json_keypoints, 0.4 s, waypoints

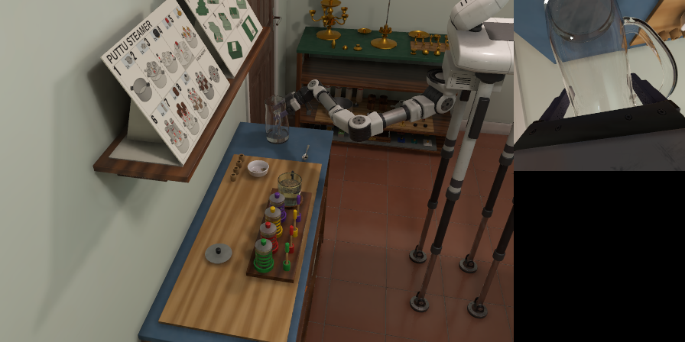R 947 -77 938, 81 19 -56, -20 98 6, 103. Base. Camera 579 1915 2113, 18 -78 -60, -98 -21 -2
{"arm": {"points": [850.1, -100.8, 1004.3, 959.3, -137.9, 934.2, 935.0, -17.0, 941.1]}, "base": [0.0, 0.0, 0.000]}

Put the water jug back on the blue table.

{"arm": {"points": [847.4, -101.3, 1003.2, 956.3, -133.5, 934.3, 934.0, -22.3, 941.0]}, "base": [0.8, 0.1, 0.000]}
